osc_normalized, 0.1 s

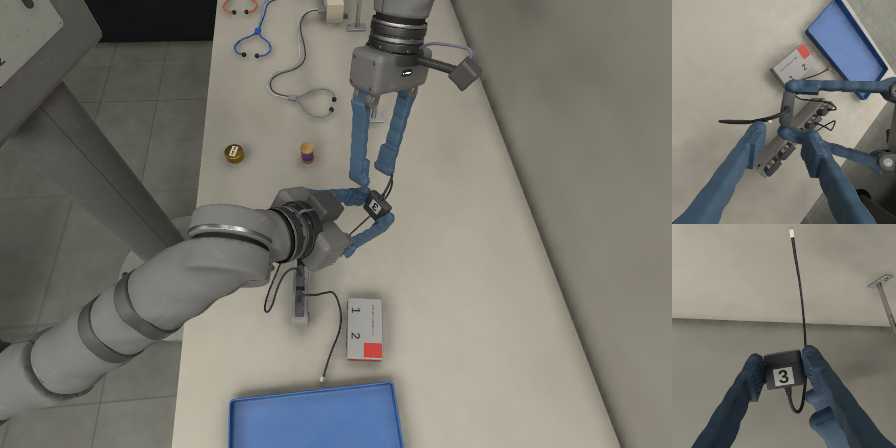R 675 -64 1028, 49 67 -56, -80 60 2, 39. L 662 -22 1074, 6 -41 -91, -56 -77 31, 38. Camera 679 -343 1499, -9 45 -89, 96 27 4

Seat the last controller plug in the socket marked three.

[0.000, 0.000, 0.000, 0.000, 0.000, 0.000, 0.53, -0.002, -0.006, -0.013, 0.000, 0.000, 0.000, 0.55]
